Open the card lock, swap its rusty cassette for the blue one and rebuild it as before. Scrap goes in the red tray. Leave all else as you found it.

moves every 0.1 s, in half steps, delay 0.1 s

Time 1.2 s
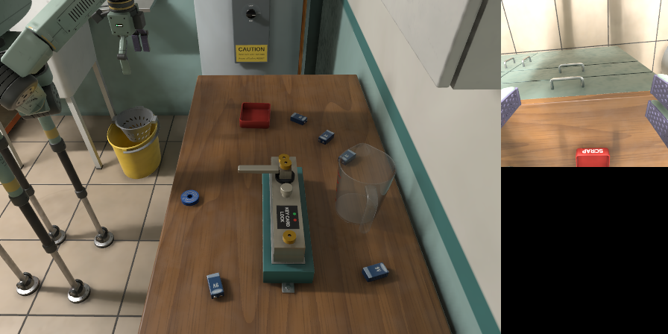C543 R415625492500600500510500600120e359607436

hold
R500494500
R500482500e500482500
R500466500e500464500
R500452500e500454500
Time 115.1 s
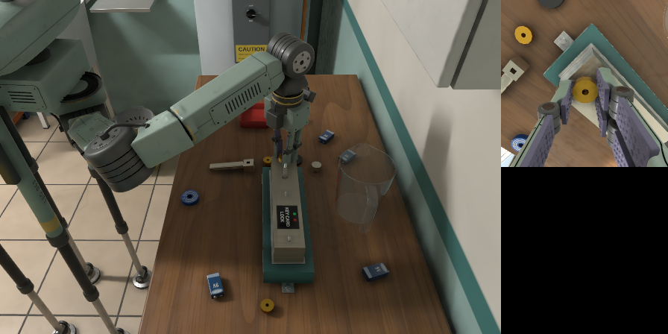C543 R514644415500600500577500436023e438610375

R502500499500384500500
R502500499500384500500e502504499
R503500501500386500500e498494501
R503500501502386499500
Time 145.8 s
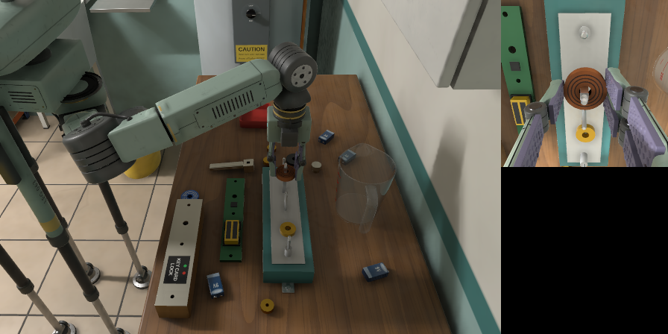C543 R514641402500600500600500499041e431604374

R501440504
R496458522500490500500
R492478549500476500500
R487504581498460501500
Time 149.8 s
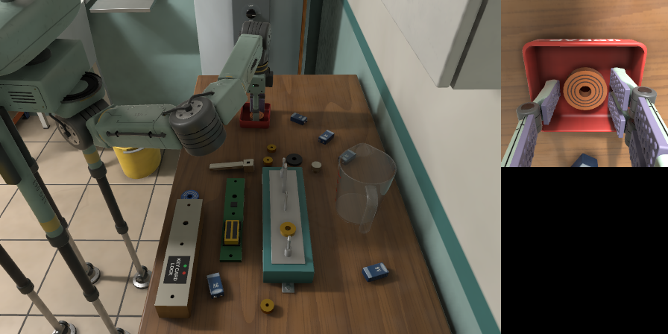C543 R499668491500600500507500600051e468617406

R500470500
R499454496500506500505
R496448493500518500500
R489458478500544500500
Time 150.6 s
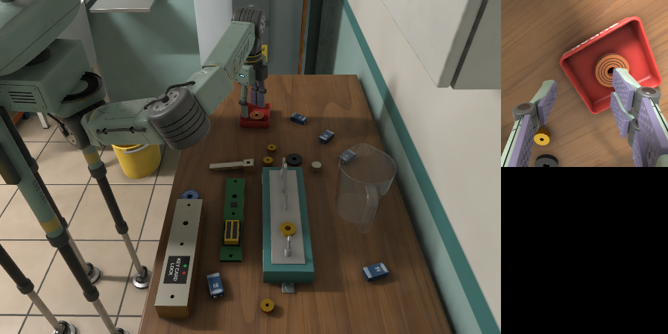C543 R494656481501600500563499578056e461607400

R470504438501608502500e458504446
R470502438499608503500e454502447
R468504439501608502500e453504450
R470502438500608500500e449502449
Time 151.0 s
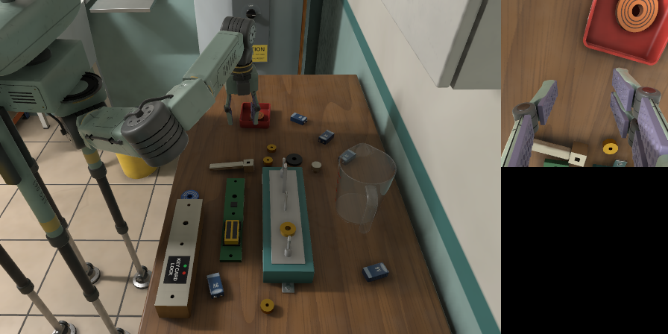C543 R488656468500600500600500510056e451607388

R470502438500606500500e440490456
R471504440499604503500e443498457
R469504440501606502500e441502458
R470504438501608502500e437502459
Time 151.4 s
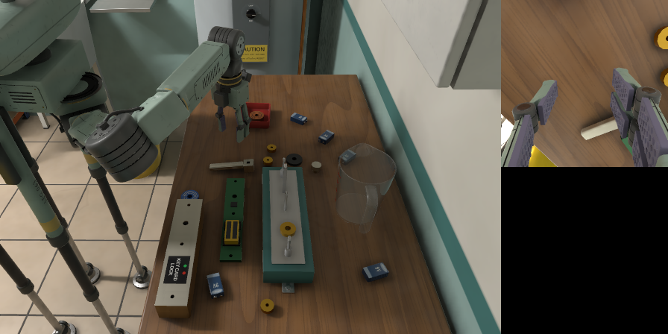C543 R481657455500600500577500437056e439606377

R470502438500606500500e436502463
R468502439498608501500e427492468
R469502440501606502500e430500471
R470502438501608502500e429500474
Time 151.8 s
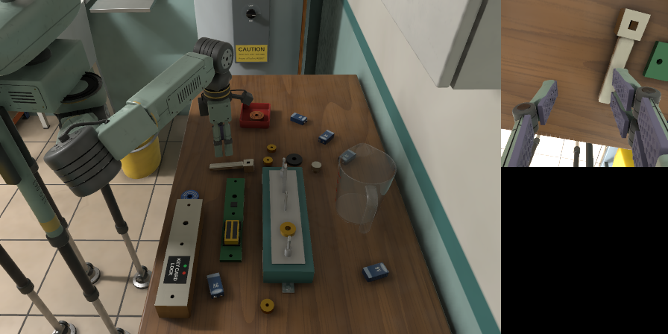C543 R475658442501600500510500400056e425606369

R470502438501608502500e428502476
R470504438498608501500e428504478
R469504440498606501500e423494486
R470502438500606500500e425504488
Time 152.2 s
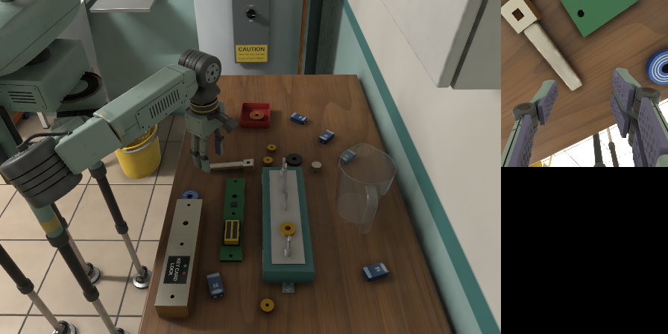C543 R468658429500600500436500423056e409607363

R470502438501606502500e424504490
R471504440501606502500e422492499
R469504440499608503500e428502497
R472502444498598501500e433504500
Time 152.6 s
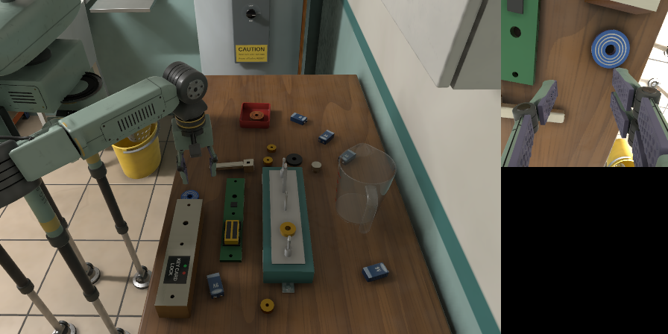C543 R462659416500600500400500491056e392607361

R477502453500578500500e440492508
R484500467500554500500e457486511
R493500485e483490507
R501500497498504501500e498496501
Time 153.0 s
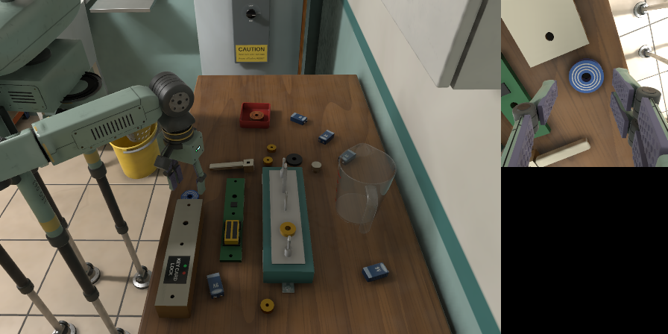C543 R457659407500600501409500540056e379607362

hold
R500500500500500500500
R498506501
R499518504
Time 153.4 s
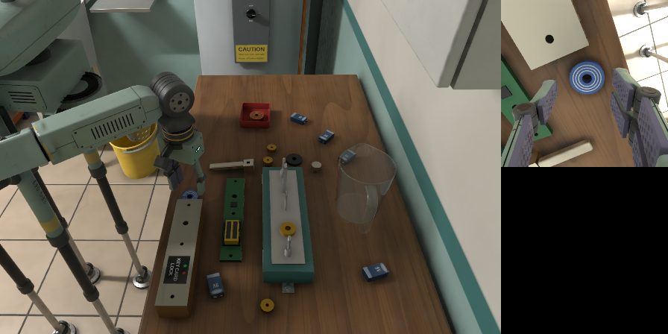C543 R458659407500600500409500541056e379606363

R499530504
R499536504
R499534503
R499526503500498500500
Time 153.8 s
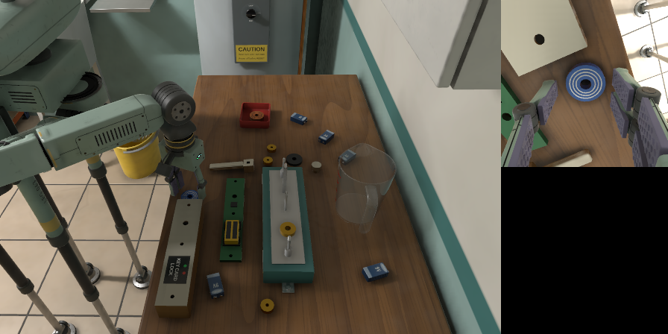C543 R457666408500600500409500541056e379608362

R500516500500498500478
R500508500500500500500
hold
hold
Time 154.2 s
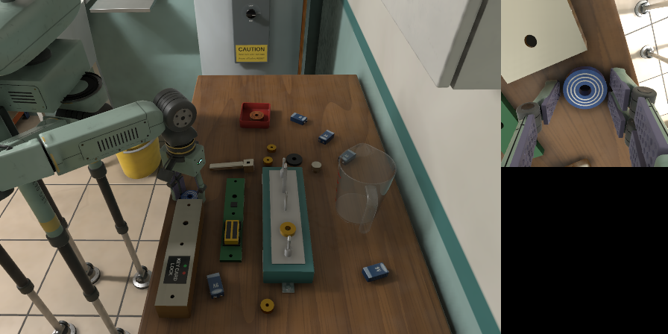C543 R457669408500600500409500540048e380609361

hold
hold
hold
hold
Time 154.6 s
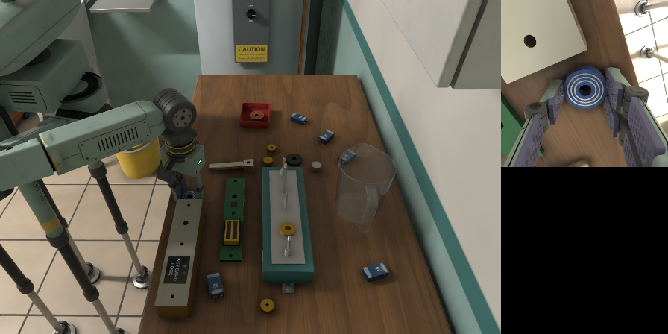C543 R457669408500600500409500540041e380609361

R502480499500494500490
R506460500500482500500
R520450498500448500500
R537448497500416500500
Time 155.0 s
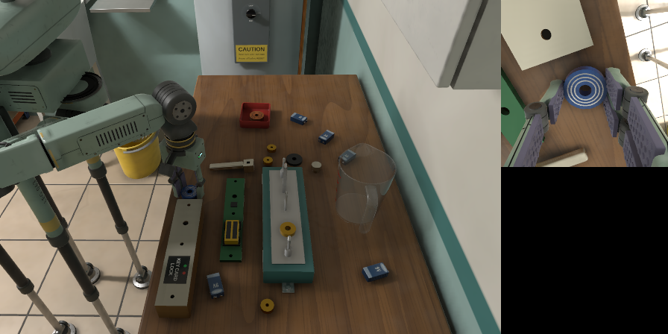C543 R458663408500600500405500531041e380608362

R549450495500398500500e571532485
R555456494498396501500e574524490
R556458493498396501500e564496503
R557458495499398498500e559492507
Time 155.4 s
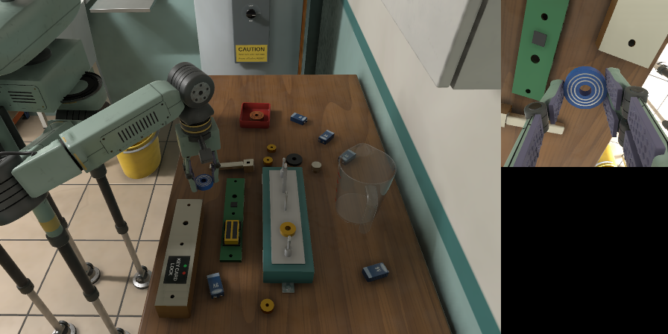C543 R469653407499600500409500459041e393613359

R557458495499396498500e552484511
R558460492499396498500e554488513
R559460494500396500500e551478518
R557462495500398500500e553486517
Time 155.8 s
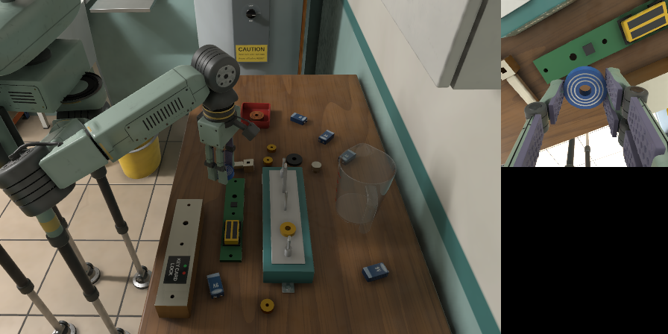C543 R481644405500600500463500407041e405610361

R557462495499396498500e550482520
R559462494499394498500e550486520
R561462494499396498500e555490523
R560464492499396498500e550484526
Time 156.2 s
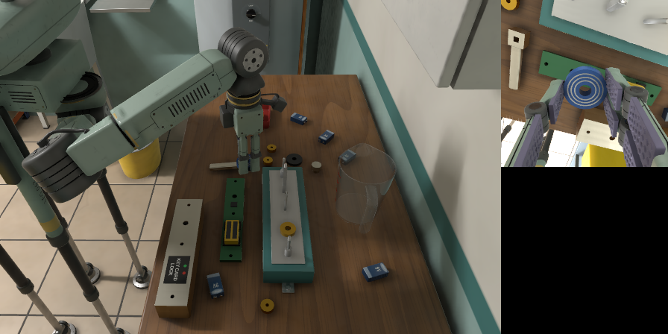C543 R494635404499600500538501408041e417607366

R561468494499396498500e553490528
R563472493499398498500e557498528
R563486493499400498500e551492530
R559500494497408499500e544496526
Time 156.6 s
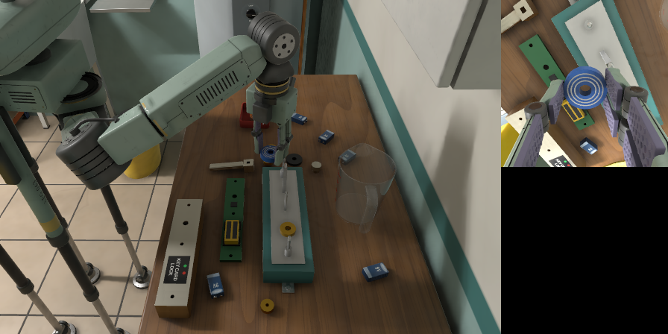C543 R507629403500600501591501459041e429605372

R539516496497436499500e529510512
R516526497499466498500
R504522499
R500508500500496500500
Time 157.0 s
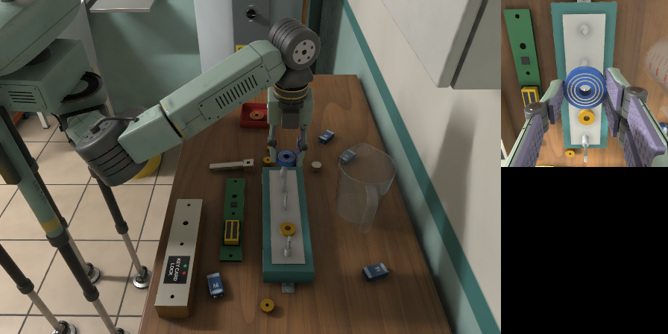C543 R514633402500600500600500498041e436606375

hold
R500500500500500500500
hold
R499504498
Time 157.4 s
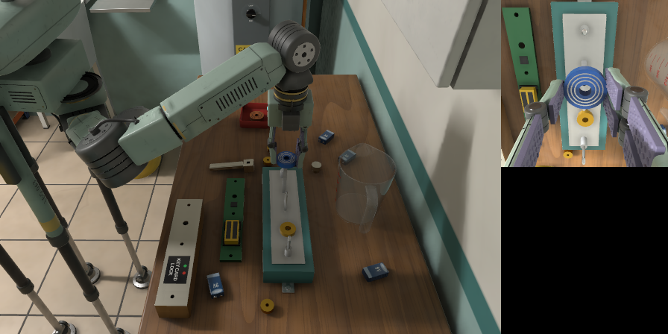C543 R514633402500600500600500499041e436607374

R500508500
R500510500
R500510500
R500510500
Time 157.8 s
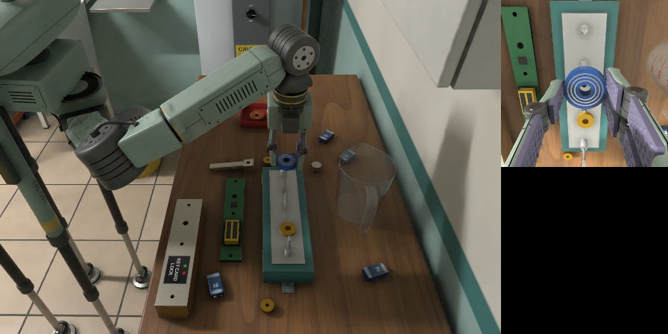C543 R514635402500600500600500499041e435608374

R500510500
R500510500
R500512500
R500510500
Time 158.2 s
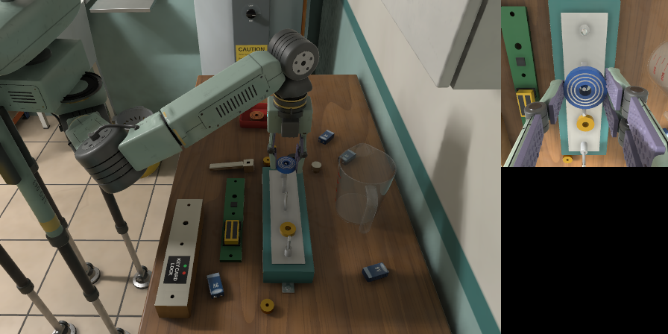C543 R514637402500600500600500499041e435609373

R500510500
hold
hold
hold
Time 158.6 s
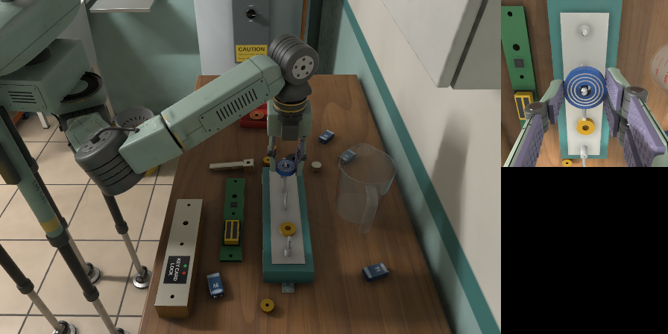C543 R514639402500600500600500499041e435610373

R500516500
R500534500e489502493
R500546500e486494494
R500550500e487504491
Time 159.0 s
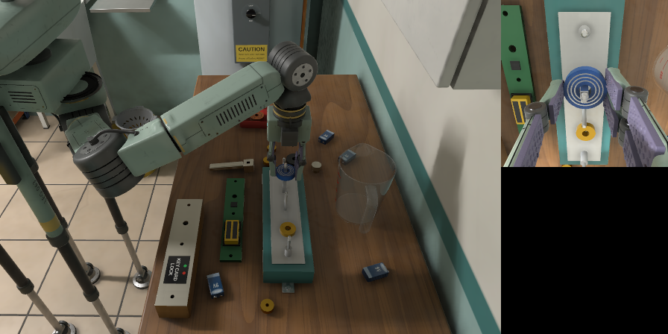C543 R514644402500600500600500499041e434611372

R500552500
R499552498
R500540500
R500526500
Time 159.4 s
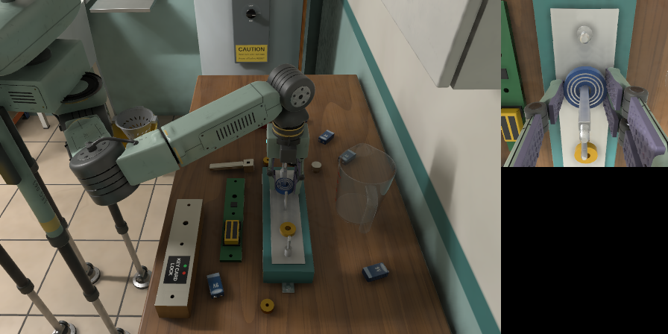C543 R514654402500600500600500499041e432613370

R500514500
hold
hold
R501500502500500500515
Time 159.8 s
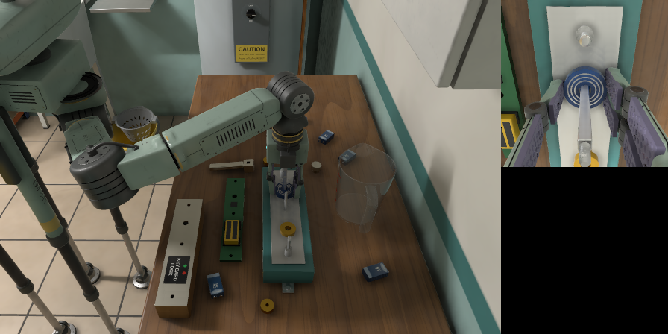C543 R514657402500600500600500499041e432615369

hold
hold
hold
R499496498
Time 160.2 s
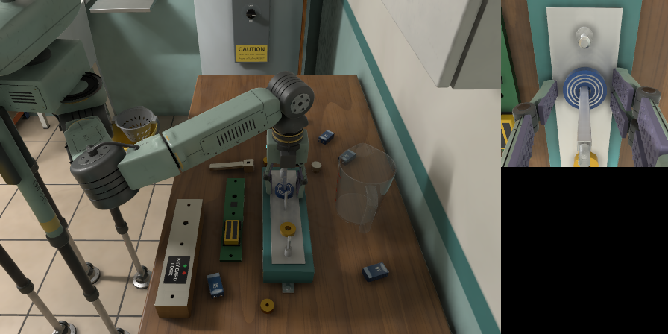C543 R514657402500600500600500499056e432615369

R500482500
R501466497500500500490
R500462485
R498464467
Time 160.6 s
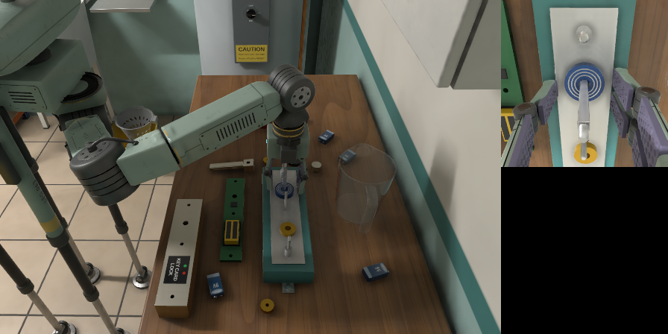C543 R514652402500600500600500499053e432613370

R500476439
R501488416
R500498404
R499500408
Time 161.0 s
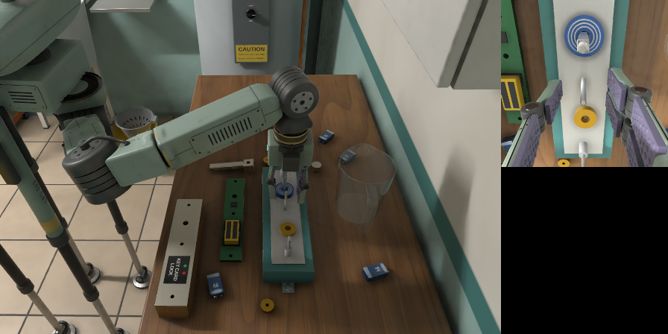C543 R514648387500600500600500499046e430612369

R500500431
R499500456
R500500479
R500500492
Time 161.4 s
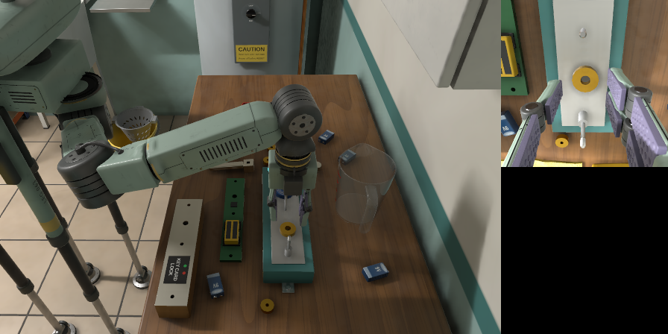C543 R514648374500600500600500499046e428613368

hold
hold
R501512502
R503524501
R503534501
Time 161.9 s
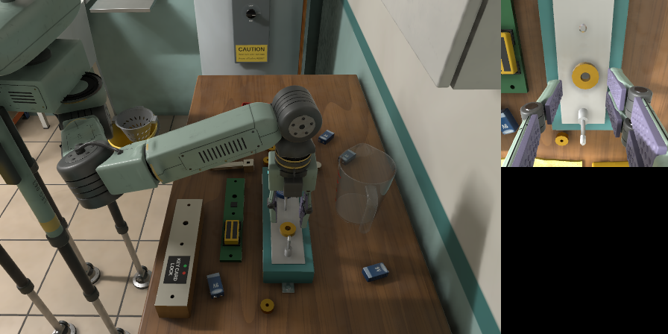C543 R514649374500600500600500499046e428613367

R503534501
R502528499
R500520500500498500479
R500510500
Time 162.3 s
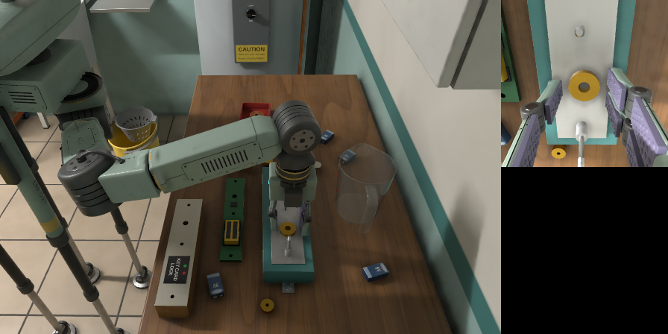C543 R515655374500600500600500499046e427617366

R500504500500502500500
hold
hold
R501482502
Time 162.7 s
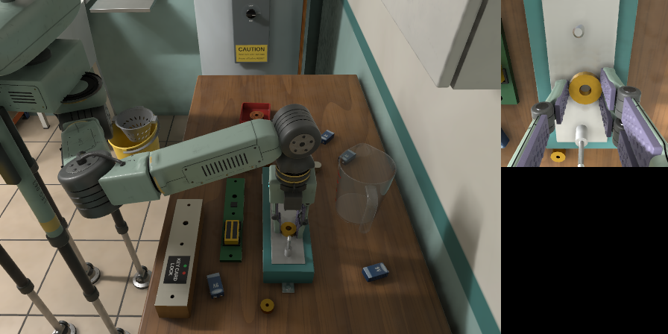C543 R514657374500600500600500498032e427617366

R499462504
R500440519500500500490
R500426534
R499424552
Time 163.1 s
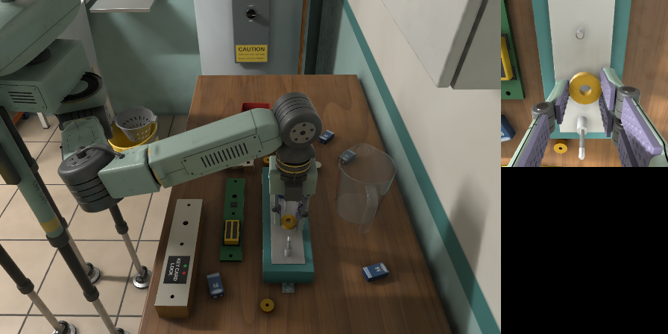C543 R514649376500600500600500498031e428614368

R500428567
R499438580
R498452582
R498468576
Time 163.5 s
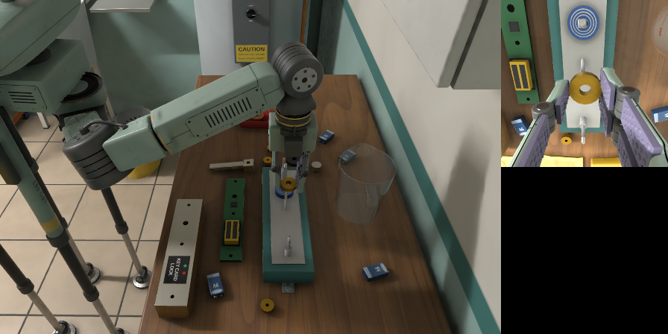C543 R514634389500600500600500498031e431605373

R500484561
R500506534
R500520515
R499518503
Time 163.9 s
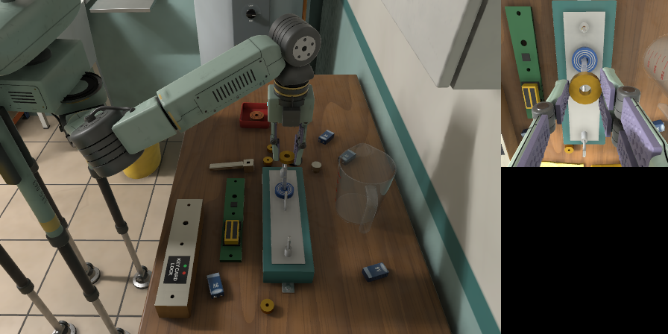C543 R514631402500600499600500498031e434602376

hold
R500500500
hold
hold
R500504500
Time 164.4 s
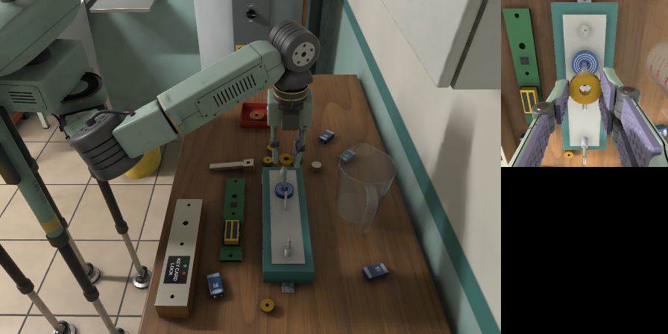C543 R514633402500600500600500498031e434604375

R500508500
R500512500
R500512500
R500510500
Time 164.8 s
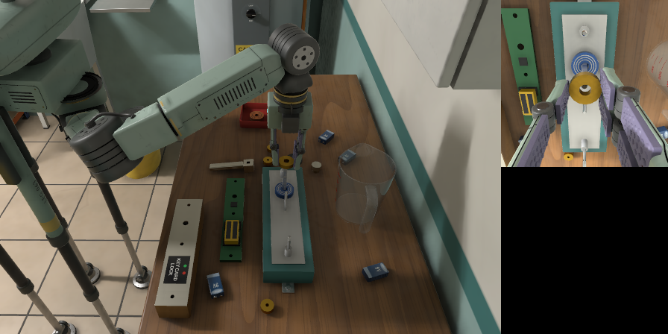C543 R514635402500600500600500498031e434604375

R499510498
R499510498500498500500
R500510500
R500510500
